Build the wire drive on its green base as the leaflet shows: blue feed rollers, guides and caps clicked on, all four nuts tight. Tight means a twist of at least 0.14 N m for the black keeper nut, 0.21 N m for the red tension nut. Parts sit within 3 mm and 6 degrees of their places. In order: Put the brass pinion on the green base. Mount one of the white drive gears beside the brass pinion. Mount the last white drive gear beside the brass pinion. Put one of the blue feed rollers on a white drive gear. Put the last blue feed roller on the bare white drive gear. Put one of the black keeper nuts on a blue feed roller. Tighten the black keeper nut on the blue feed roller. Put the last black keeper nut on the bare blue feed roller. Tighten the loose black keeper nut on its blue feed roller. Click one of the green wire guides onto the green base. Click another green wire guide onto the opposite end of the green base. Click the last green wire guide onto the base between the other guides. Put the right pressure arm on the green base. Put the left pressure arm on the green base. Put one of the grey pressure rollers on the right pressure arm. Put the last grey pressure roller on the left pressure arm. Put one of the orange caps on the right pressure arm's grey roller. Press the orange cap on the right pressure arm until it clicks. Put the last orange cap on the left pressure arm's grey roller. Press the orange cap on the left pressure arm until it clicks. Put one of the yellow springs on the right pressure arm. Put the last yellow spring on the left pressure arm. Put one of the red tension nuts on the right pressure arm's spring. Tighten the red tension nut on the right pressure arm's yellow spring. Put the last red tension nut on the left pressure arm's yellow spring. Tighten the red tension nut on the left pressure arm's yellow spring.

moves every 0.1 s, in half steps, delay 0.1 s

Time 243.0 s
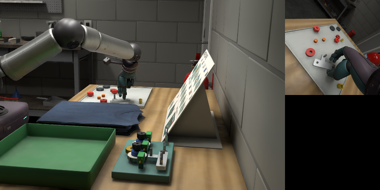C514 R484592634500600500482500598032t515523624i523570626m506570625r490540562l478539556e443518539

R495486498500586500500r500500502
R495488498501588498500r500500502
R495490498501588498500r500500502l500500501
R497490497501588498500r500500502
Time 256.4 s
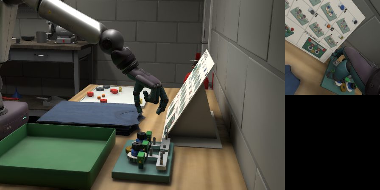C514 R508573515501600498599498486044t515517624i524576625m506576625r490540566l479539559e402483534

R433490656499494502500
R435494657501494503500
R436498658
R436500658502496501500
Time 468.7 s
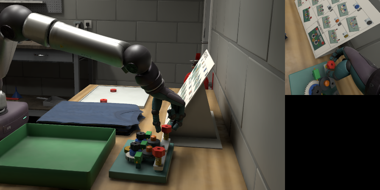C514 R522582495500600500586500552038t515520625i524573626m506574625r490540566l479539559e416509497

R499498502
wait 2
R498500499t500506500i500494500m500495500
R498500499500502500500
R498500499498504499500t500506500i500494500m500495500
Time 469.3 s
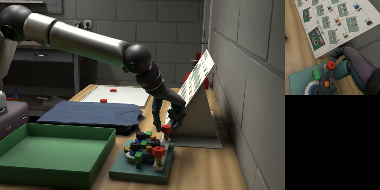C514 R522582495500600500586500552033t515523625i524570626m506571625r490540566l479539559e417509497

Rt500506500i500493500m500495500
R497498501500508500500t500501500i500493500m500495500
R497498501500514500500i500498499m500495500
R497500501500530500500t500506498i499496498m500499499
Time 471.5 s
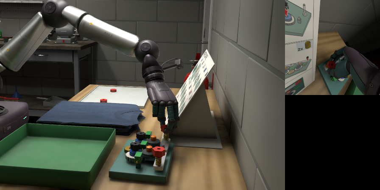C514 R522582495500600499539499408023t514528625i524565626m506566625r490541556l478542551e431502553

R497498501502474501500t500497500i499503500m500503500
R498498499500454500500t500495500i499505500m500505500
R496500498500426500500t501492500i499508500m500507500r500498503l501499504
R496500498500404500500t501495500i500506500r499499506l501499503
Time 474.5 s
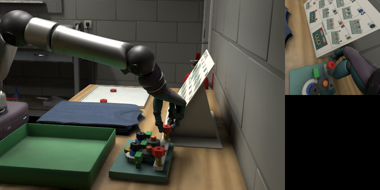C514 R522582495500600500581500559023t514527624i524564626m506565625r490540563l479539557e418513495

R498498499500588500500t504520494i498488496m499489496r500500497l500500498
R498498499498582499500t505523493i498487496m499488495r500500497l500500498
R498498499498572499500t506524492l500500498
R498498499498564499500t507524492r500501498l500501498
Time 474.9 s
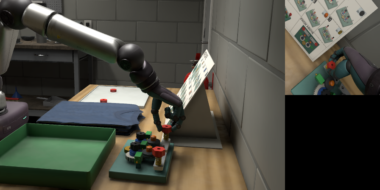C514 R522582495500600500599500516022t512527624i525563626m506565625r490540559l479540554e414502504

R498498499500560500500t508524492r500501498l500501498
R498498499500560500500
R498498499500560500500
R497498501500560500500t510524492i497487496m500488495r500501499l500501499
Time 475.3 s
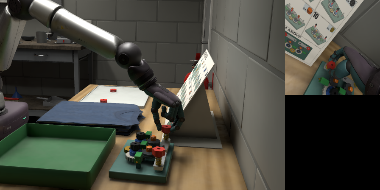C514 R522582495500600501598500481021t511528624i525563626m506565625r490540557l479541552e416496518

R496498500498560499500
R496498500497562501500
R497498501499558502500t513524492m499487495r499502499
R497496501500550500500
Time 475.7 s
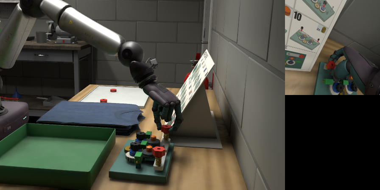C514 R522582495500600500586500449021t510528624i526564626m507566625r490541556l478542551e420494533

R497496501500536500500t515523492i496486495
R497496501500522500500
hold
Rt516524491i496485494
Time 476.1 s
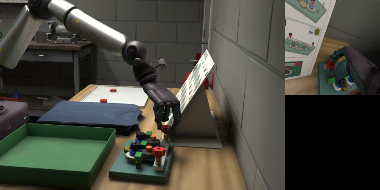C514 R522582495500600500574500433020t510529624i526564626m506564625r490543556l478542551e423495542

hold
Rt517524491i496484494
R500496504500502500500
R500496504500514500500
R500498504500530500500
R500498504500538500500
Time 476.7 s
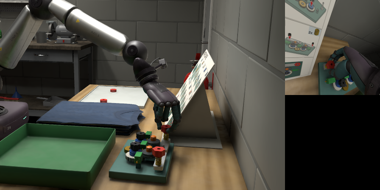C514 R522582495500600500573500432020t510529623i526564626m506564625r490543556l478542551e424496543

R500496504500536500500
R499498502500526500500
Rt510523492i495484495
hold
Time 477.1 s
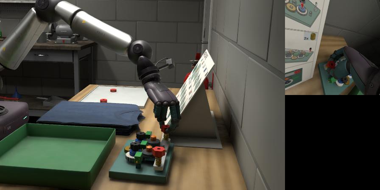C514 R522582495500600500559500419021t517529624i526564625m506566626r490543556l478542551e427498549

hold
hold
R497498501500516500500
R497498501500530500500
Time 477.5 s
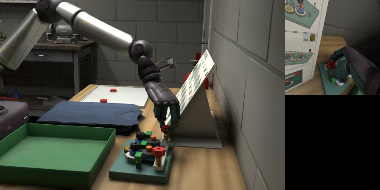C514 R522582495500600500557500418022t516528624i525564626m506566626r490543556l478542551e427499550

R497498501500534500500
R494498499499530502500t501518494m500485494
R492498499499520502500t495511496m500485493
Rt492509497i498488495m500484493
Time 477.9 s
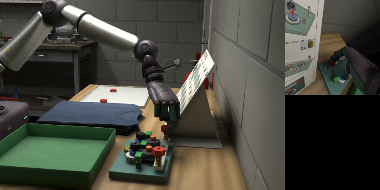C514 R523582496501600500543499410010t528538621i523560625m505566625r490543556l478542551e430502553

Rt492509497
R490496498t491510497i498490496
hold
Rt489511496
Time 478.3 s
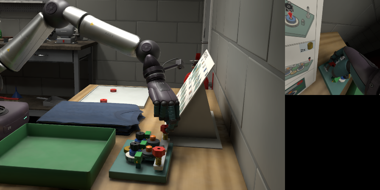C514 R523582496500600500540499408010t527537622i523559625m505565625r490543556l478542551e431503554

hold
Rt488511496i499492497
Rt494506498i499496498m500492497
Rt501500500i500501500m500499500
R491496496t500498500i500502500m500502500
R494494495t500496500i500504500m500504500
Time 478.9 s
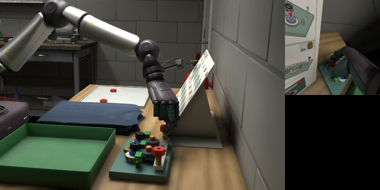C514 R523582496500600500540500408013t527536622i524560625m505566626r490543556l478542551e431503554

R494492495t495488501i500512500m500510499r500499502l500499501
R495488496t490471501i501527499m500522499r501497503l501497503
R494478499t487465501i499528500m501520500r500498506l500499504
R488464503t490474500i499517500m501513500r500499504l500499503
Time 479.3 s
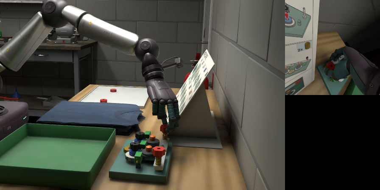C514 R522581495500600499539499408049t521517624i524580625m505582625r490541558l478540553e430502554

R474448508t496493500i499504500r500500503l500501504
R459436513t499503500r500500502l501499504
R442426518r500500502l501499504
R427420522502500501500t500503500r500500502
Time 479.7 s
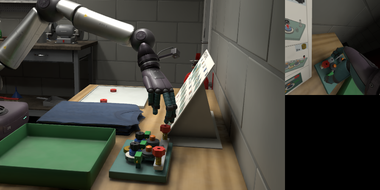C514 R518572497500600499540499408072t515502624i523589625m506590625r490540562l478539558e426498555

R418418527r500500502
R413420527r500500502
R413424529r500500502
R413428527
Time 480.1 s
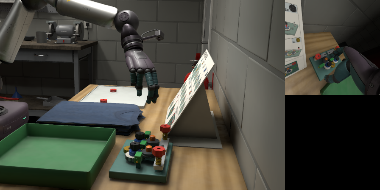C514 R504559501500600500540500408070t515504624i523589625m506590625r490540565l479539559e412488557

R419436525
R427444520
R443458516
R459470513
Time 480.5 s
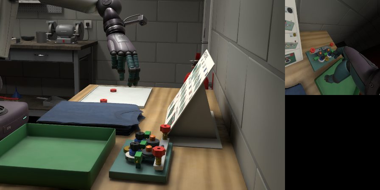C514 R491548506500600500540500408070t515504624i523589625m506590625r490540566l479539559e396481557

R473480508
R482488505
R488492501
hold
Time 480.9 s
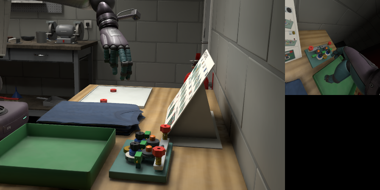C514 R487545507500600500540500408070t515504624i523589625m506590625r490540566l479539559e389478555

hold
R498498499
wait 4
R497498497
hold
hold
R496500498
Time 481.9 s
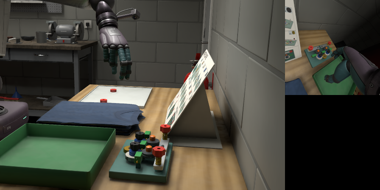C514 R486545507500600500540500408070t515504624i523589625m506590625r490540566l479539559e389478555

hold
hold
hold
hold
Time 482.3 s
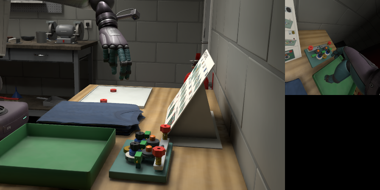C514 R486545507500600500540500408070t515504624i523589625m506590625r490540566l479539559e388478555

hold
hold
hold
hold
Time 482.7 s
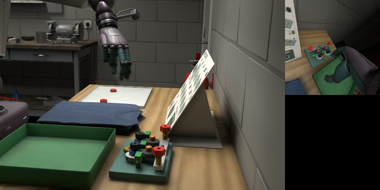C514 R486545507500600500540500408070t515504624i523589625m506590625r490540566l479539559e388478555

done
